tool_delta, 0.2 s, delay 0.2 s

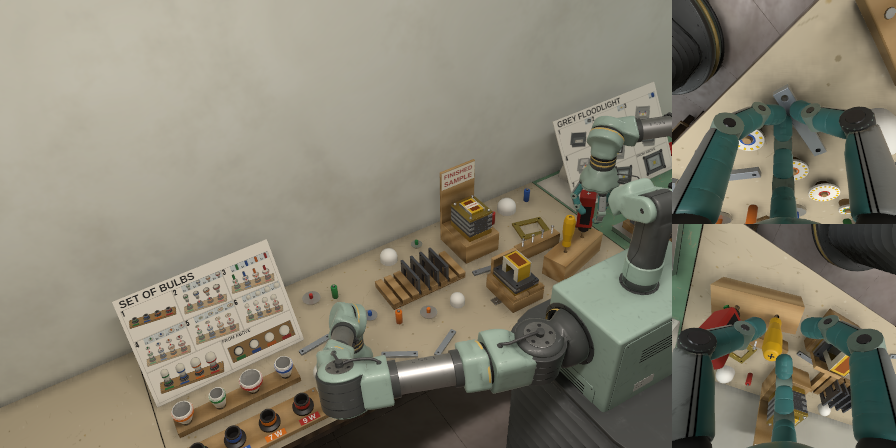R 551 1098 1295, 0 100 0, -90 0 -44, 38, tips 0 -27 146, 23 13 146, -23 14 146. L -99 1318 972, 0 100 0, -97 0 -26, 2, tips 0 15 144, 5 -4 144, -4 -4 145. Base. Camera 1344, -7 63 77, 99 12 0

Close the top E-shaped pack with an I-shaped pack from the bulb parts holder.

R501500500500500500499t500500500i500500500m500500500 L496475405500500500531t500474483i469519469m531519467 B500500500
